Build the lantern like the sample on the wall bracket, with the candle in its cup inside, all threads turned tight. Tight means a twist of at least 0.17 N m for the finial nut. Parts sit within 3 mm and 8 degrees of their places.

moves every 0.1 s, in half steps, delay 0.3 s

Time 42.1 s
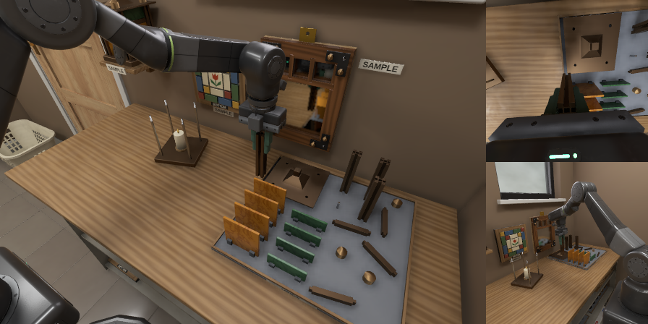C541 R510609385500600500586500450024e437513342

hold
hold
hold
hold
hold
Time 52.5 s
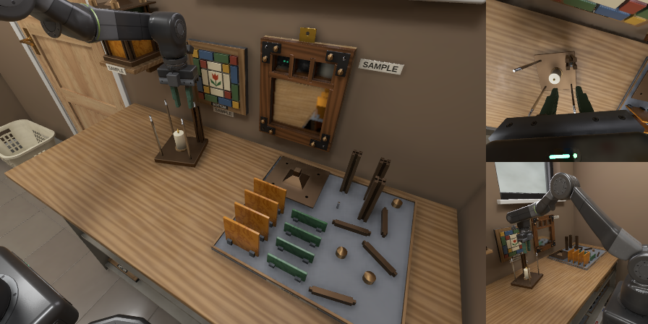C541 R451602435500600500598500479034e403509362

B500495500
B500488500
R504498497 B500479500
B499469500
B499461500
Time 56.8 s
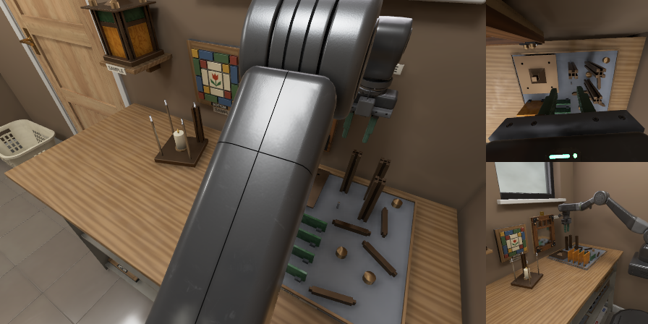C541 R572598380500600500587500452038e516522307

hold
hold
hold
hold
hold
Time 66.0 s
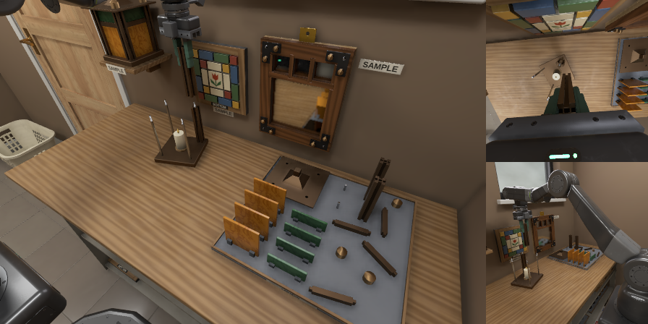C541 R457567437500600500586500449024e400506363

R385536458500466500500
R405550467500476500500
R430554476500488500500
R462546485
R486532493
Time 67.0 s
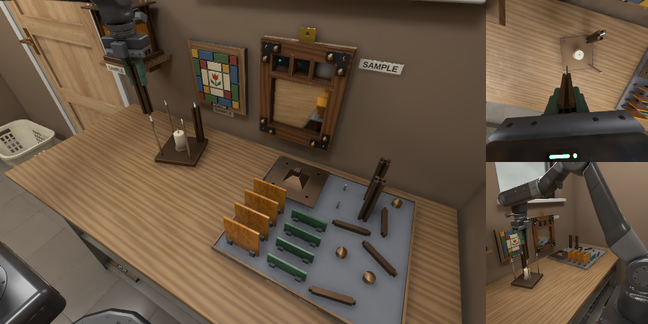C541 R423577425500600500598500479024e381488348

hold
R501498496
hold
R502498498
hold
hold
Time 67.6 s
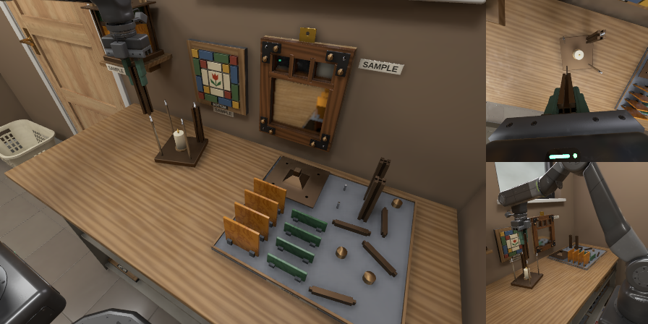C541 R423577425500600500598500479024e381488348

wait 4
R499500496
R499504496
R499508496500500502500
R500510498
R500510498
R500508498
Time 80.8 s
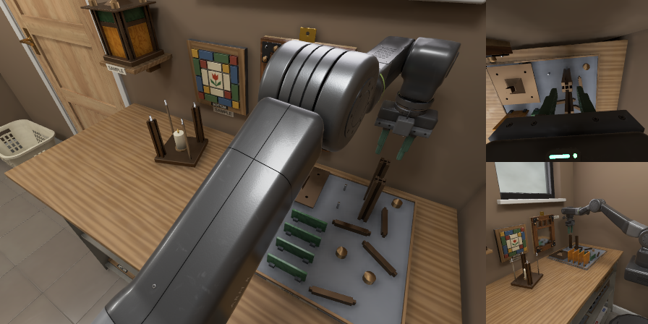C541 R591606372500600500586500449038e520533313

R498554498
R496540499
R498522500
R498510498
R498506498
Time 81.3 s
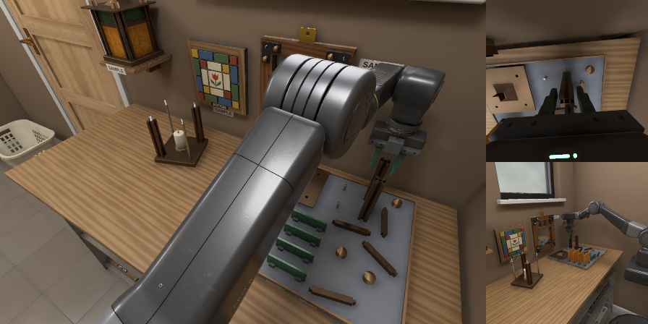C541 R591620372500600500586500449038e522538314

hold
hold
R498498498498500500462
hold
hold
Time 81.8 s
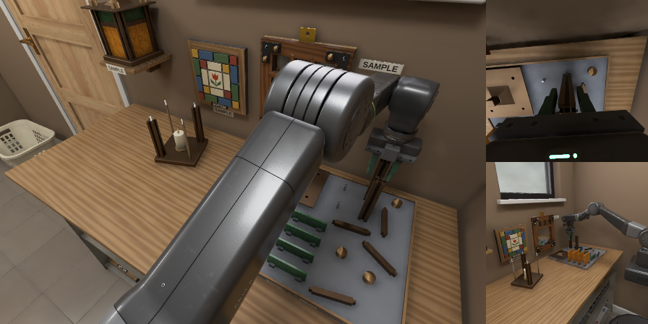C541 R591624372500600500586500449038e522539315

hold
hold
hold
hold
hold
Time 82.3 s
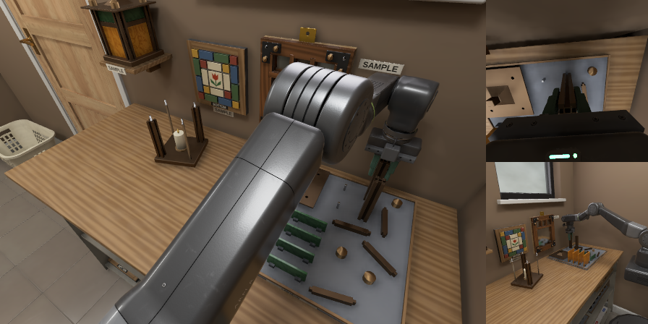C541 R591624372500600499586500449024e522540315

R498480498
R498458498
R492430502
R479414506502498500500
R442414518500496500500
R408428527500494500500
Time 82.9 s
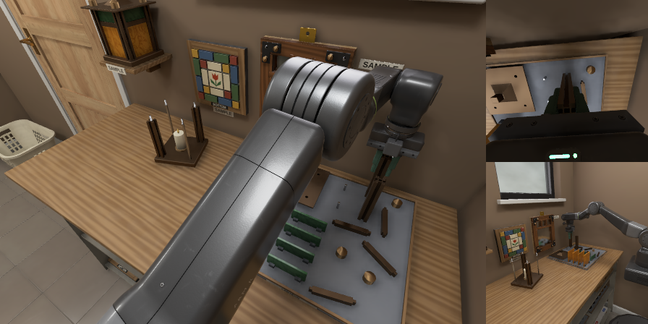C541 R591619372500600499586500449024e522538315

R387446536500492500500
R379458539500492500500
R376466540500492500500
R374466540500492500500
R376464540500492500500
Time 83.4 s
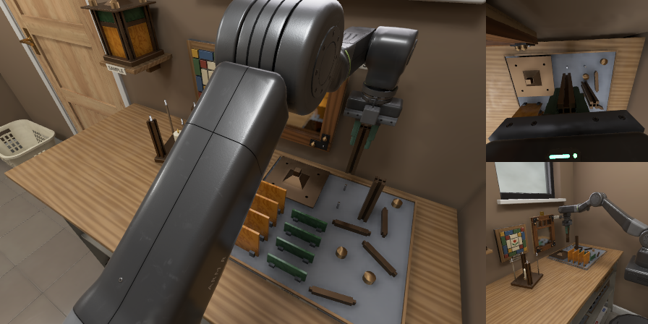C541 R571600379500600500589500454024e509522314

R377464540500492500500
R377466538498490502500
R375466538498490502500
R376466540500490500500
R377464540500490500500
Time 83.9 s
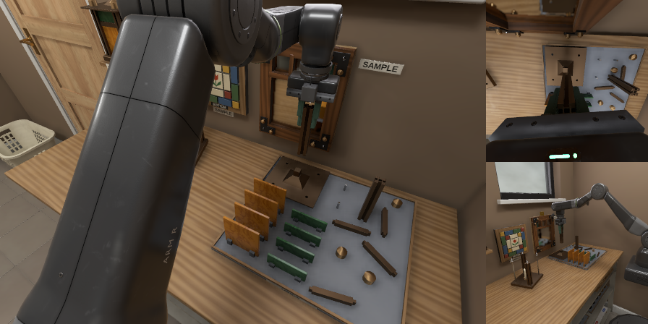C541 R541592389501600500591499459024e490510314

R377466540500490502500
R377466540500492502500
R377466538500492500500
R377466538500492500500
R377466540500492502500
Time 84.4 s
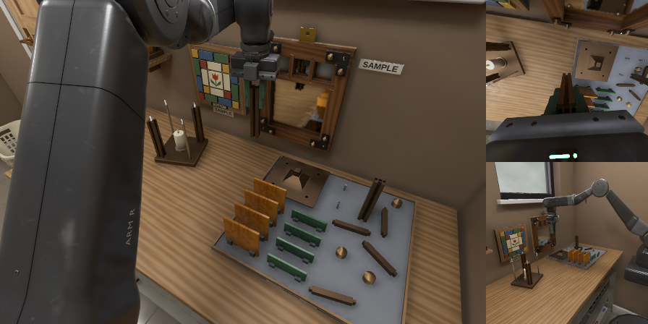C541 R504583401500600499595500469024e473506316

R379466539500492502500
R379468539502492500500
R383474536502494500500
R400494531500496502500
R423514522
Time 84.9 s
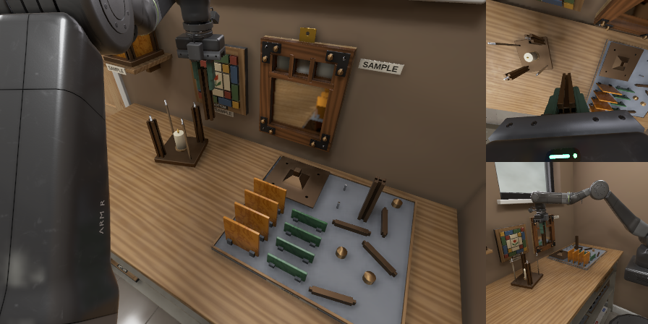C541 R471574413500600499597499476024e458510321

R457524511
R484522501
R500512498
hold
hold
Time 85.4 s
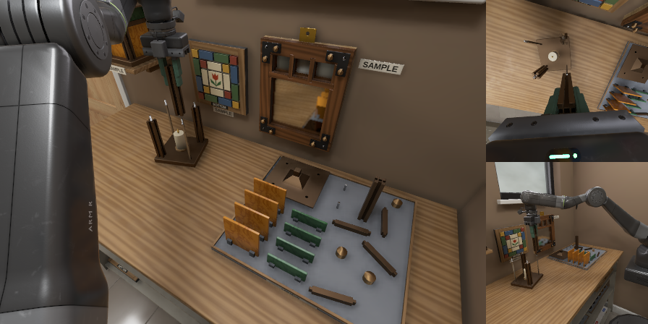C541 R450575419500600499598500479024e446519327

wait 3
R503496495
hold
R503498495
R501498496
hold
hold
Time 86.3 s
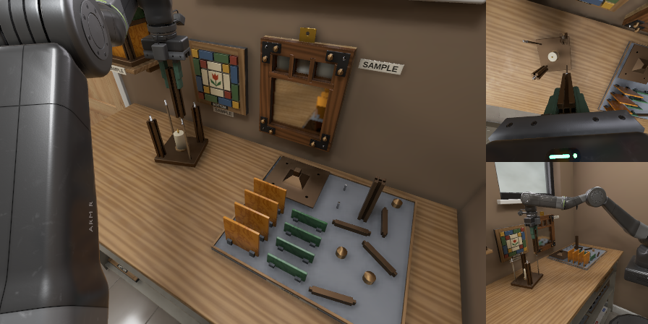C541 R451577419500600499598500479024e446519327

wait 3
R502498498500498500500
R502504500
R500508502502498500500
R500508500
R502506498
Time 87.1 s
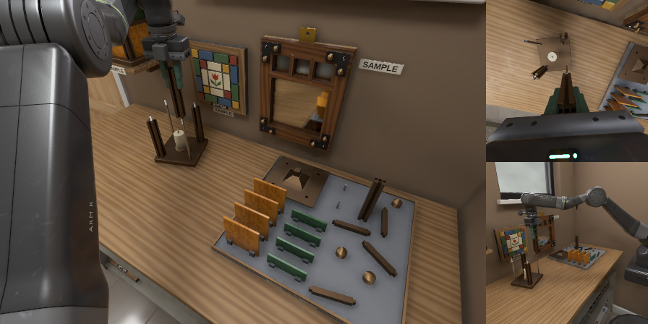C541 R451578419500600499598500479024e446519327

R501506496
R502510498
R502498498
hold
hold
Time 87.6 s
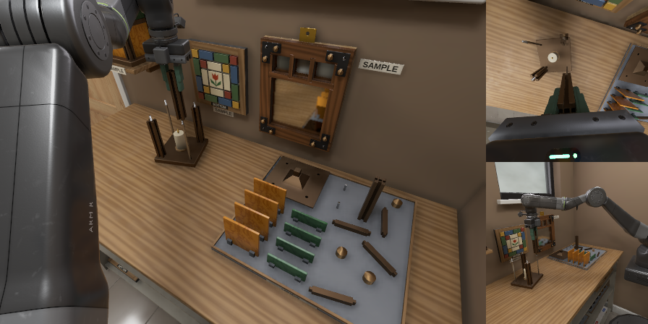C541 R451579420500600500598500480024e446519327

hold
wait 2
R499496496
R499490496
R499484496
R502486498
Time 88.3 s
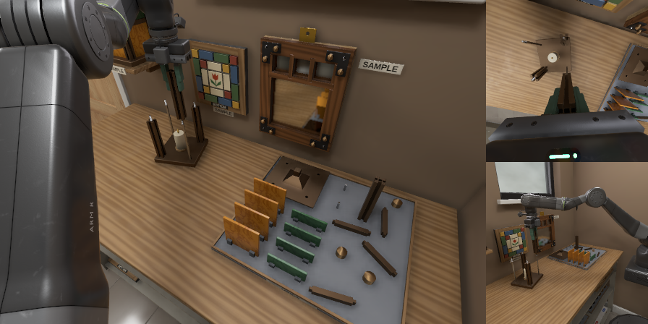C541 R451579420500600500598500480024e446519327

hold
hold
hold
hold
hold
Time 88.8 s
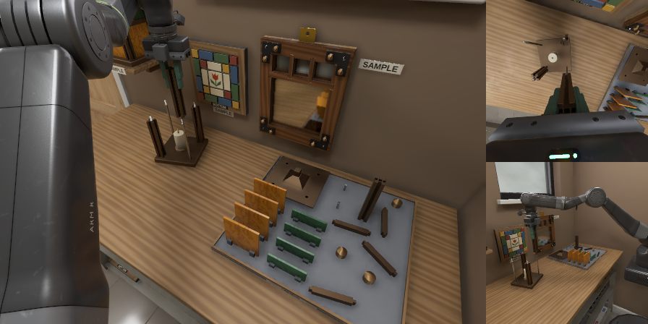C541 R451578420500600500598500480024e446519327

hold
R501498496
R501504494
R499508494
R499508496
R502508498
R502508498
R502508498
R502508498
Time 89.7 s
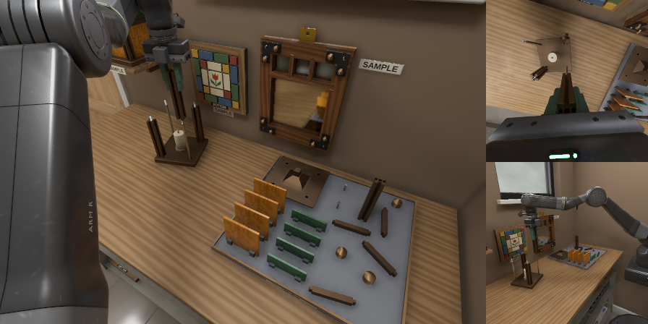C541 R450579420500600500598500480024e446519327

R502508498
R502508498
R500508498
R500508498
R500508498
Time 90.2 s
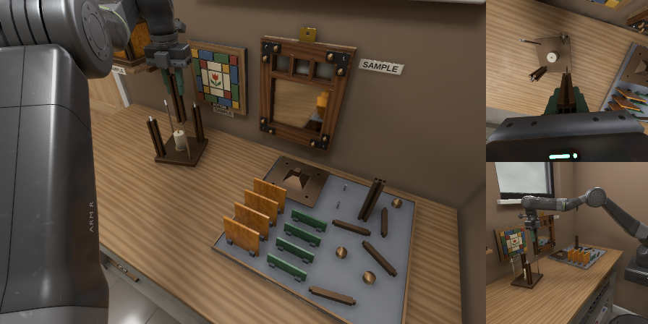C541 R451582420500600499598500480024e446519327

R502506498
R502504498
hold
hold
hold
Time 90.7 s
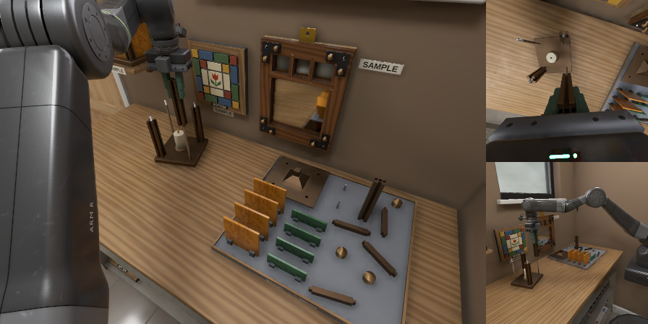C541 R450585420500600499598500480024e446520327

R502514498
R502534498
R502556498
R502568498
R502574498
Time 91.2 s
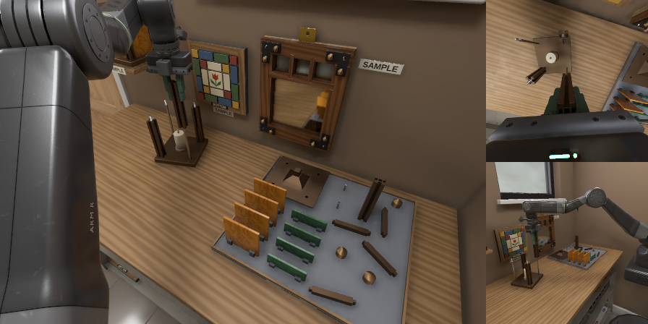C541 R451587420500600499598500480024e446520328

R502574498
R502574498
R502574498
R502562498
R502546498
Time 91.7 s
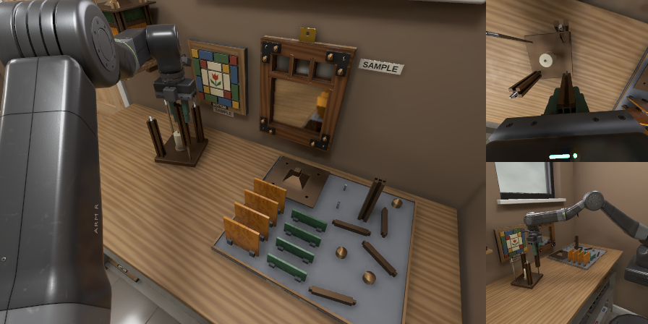C541 R451608419500600500598500480024e446523330

R502528498
R502514498
R502502498
hold
hold
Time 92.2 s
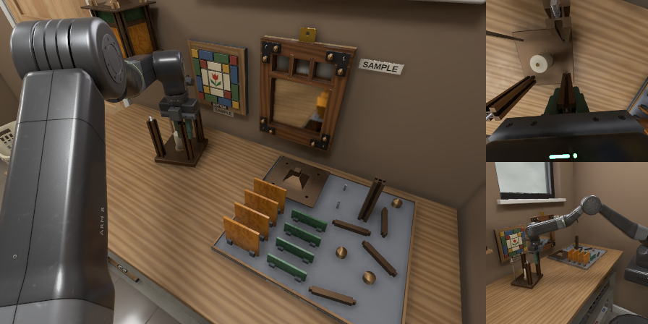C541 R451621419500600500598500480024e446529333

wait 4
R502498498500500500510
hold
hold
hold
R501498496
hold
hold
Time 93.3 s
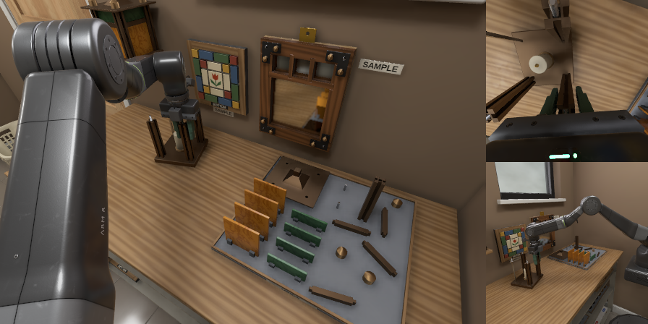C541 R451622420500600500598500480034e446529333

hold
R500482498
R500462498
R499428496
R501404496500500500486
R503398493500496500500
R512410489500490500500
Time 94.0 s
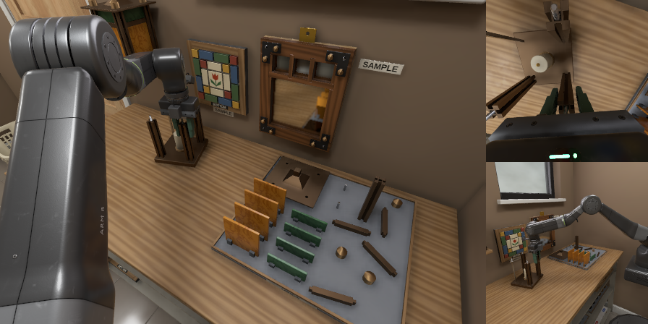C541 R451618419500600499598500480034e446528332

R535438470500478500500
R559468449500466500500
R582494432500454500500
R592512422500446500500
R598524419500444500500
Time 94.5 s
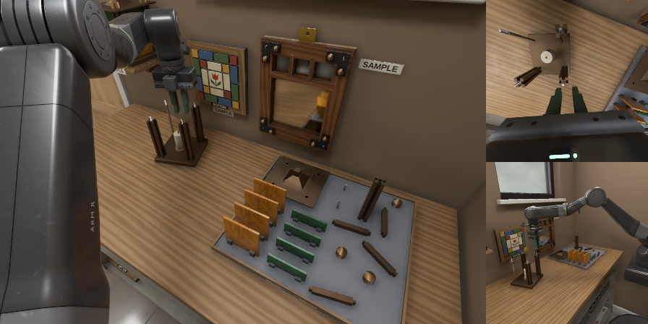C541 R454596417500600500599500488020e448517326

R598526419500442500500
R598526419500440498500
R597526417500442498500
R597526417500444500500
R598526419500446500500
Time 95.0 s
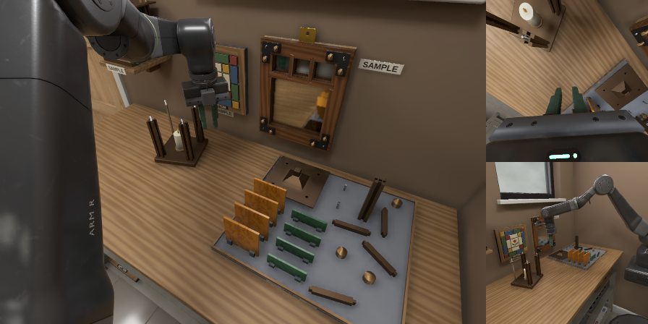C541 R478599397500600500593500536020e460503314

R596528421500450498500
R589534424500454498500
R573540438500468500500
R554544454500484500500
R530538475500494498500
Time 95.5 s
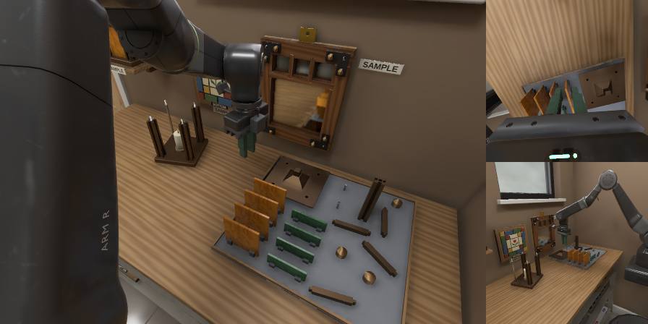C541 R504607376500600500564500577020e472496306

R512526489
R501512496
hold
hold
hold
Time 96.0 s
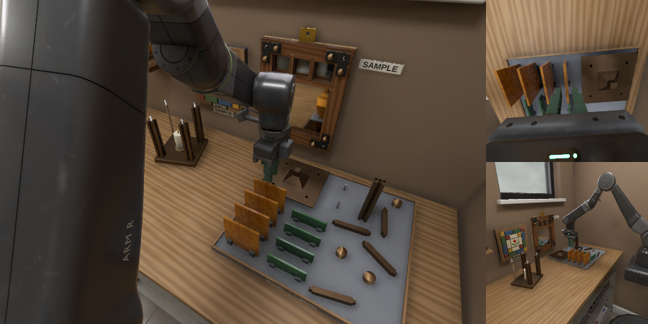C541 R516617366500600500551500586020e479498306

hold
R500500500
hold
hold
hold
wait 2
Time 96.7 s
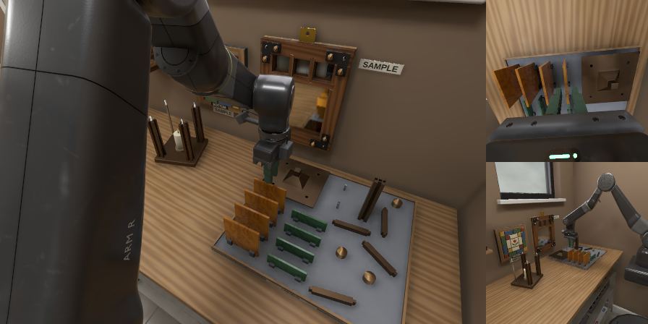C541 R516618366501600500551500586020e480498306

hold
R497510496
R495522497500500502500
R495536497
R500542498
R500538498
R500524498
R500510498
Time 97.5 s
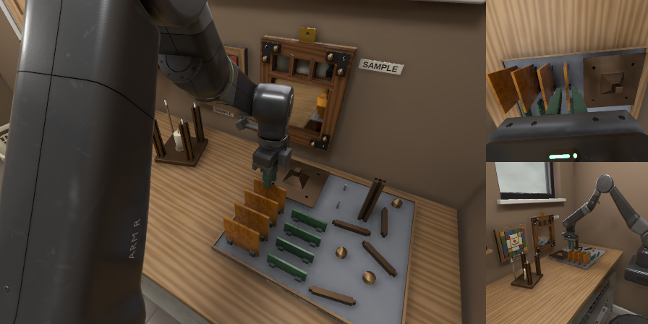C541 R516624366500600500551500586020e480500308

R500504498
hold
hold
R500498498500500500480
hold
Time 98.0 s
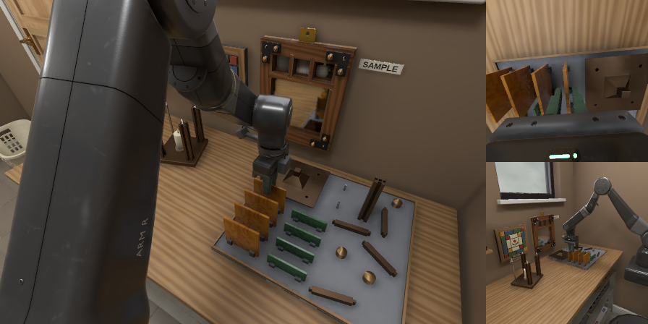C541 R516629366500600500551500586020e481503311

hold
hold
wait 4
R500482498
R498462498
R491434504500498500500
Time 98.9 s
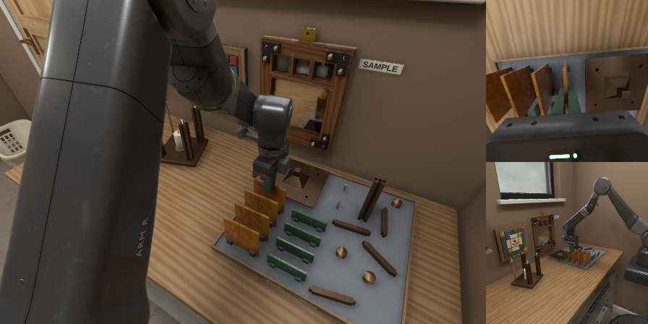C541 R516629366500600500551500586005e481503311

R480414512500496500500
R454412532500494500500
R429422551500490502500
R411436563500488502500
R404446567500488502500
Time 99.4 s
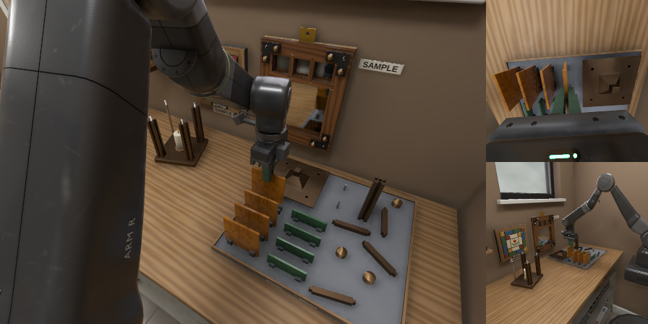C541 R514616367500600500550500587005e478498306

R402450567500488502500
R404450567501488504500
R404450567503486504500
R404448569503486504500
R404450567501486504500
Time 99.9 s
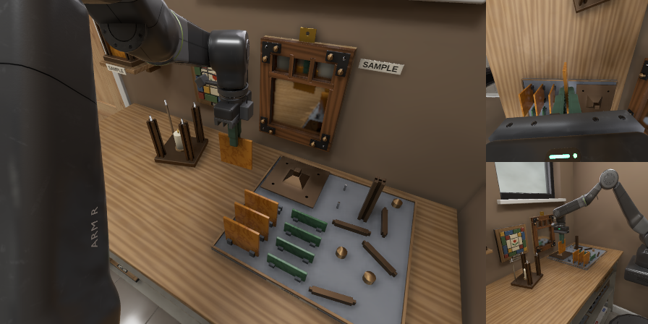C541 R491600384499600500541501591005e466496307

R404450567500488502500
R404450567502488502500
R404450567503488504500
R407456566503490504500
R415466563500490502500
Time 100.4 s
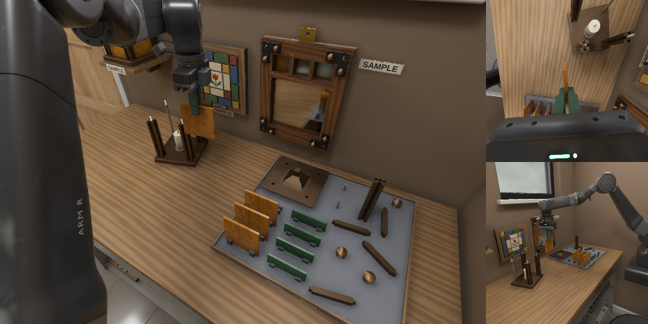C541 R465587403496600500529501596005e454503314

R431490549
R450514533502498502500
R475522515
R495520503
R502512498
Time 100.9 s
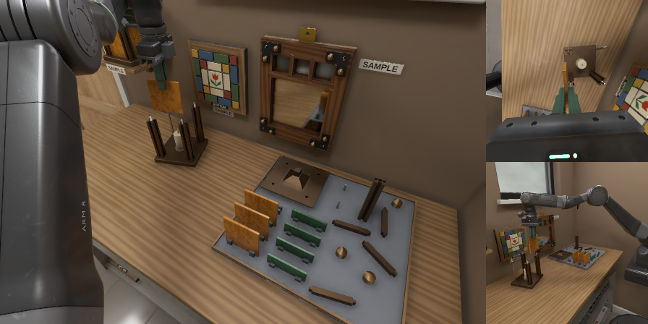C541 R443578419495600500521501598005e443519327

hold
hold
hold
hold
hold
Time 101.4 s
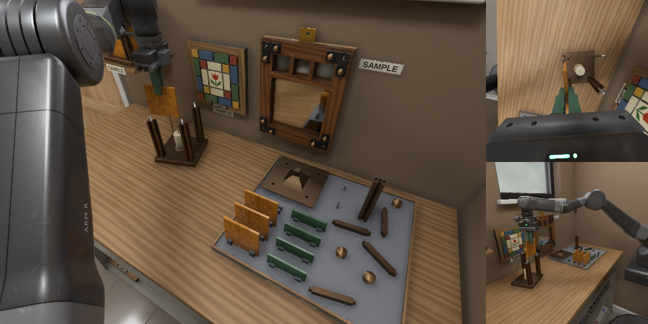C541 R438583422494600501520500598005e441522329

hold
R503496495
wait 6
R499506496500498500500
R497516496
R498522498
R500520498
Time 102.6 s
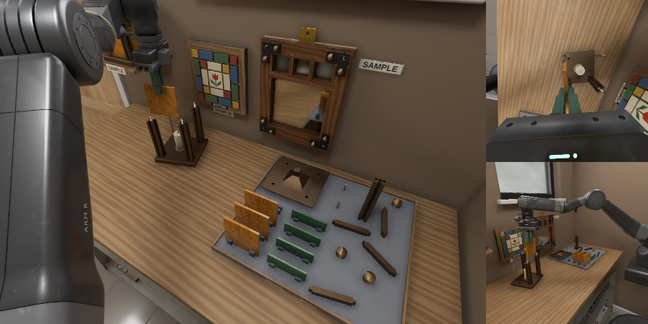C541 R438583422494600501520500598005e441522328

R501514496
R501508496
R501504496
R504502497
R504504497
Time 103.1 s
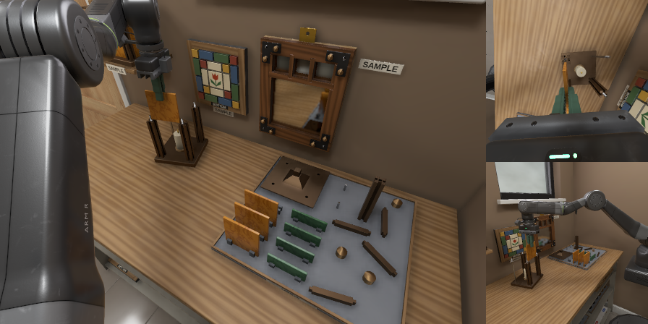C541 R438588422494600501520501598005e441523329

R504506497
R501504496
hold
hold
hold
